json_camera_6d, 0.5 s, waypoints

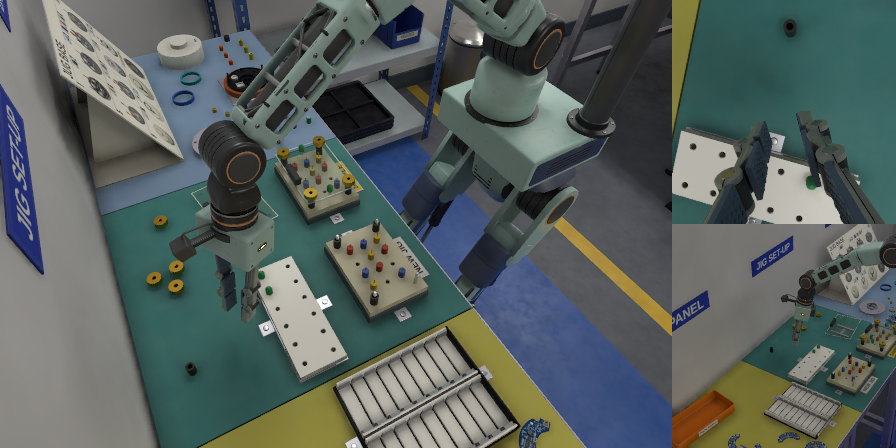R -158 129 749, -11 77 63, -84 -41 35, 28. Base. Camera 756, 0 -64 -77
{"arm": {"position": [-0.158, 0.129, 0.749], "rotation": [-0.527, 0.496, -0.690, -0.843, -0.406, 0.353], "gripper": 0.028}, "base": [0.000, 0.000, 0.000]}

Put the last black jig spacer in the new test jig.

{"arm": {"position": [-0.238, 0.193, 0.722], "rotation": [-0.519, 0.462, -0.719, -0.844, -0.411, 0.345], "gripper": 0.028}, "base": [0.000, 0.000, 0.000]}
